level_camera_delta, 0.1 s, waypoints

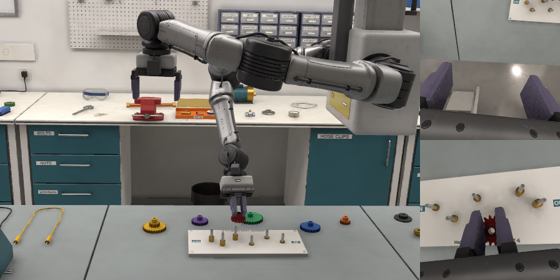R 103 652 1459, 9 72 -69, -99 0 -14, 17. L -129 279 1334, 0 100 0, 100 0 -7, 94. Camera 746, 1 29 96, 100 -2 0

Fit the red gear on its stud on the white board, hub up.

R546489484500526499483 L500500500
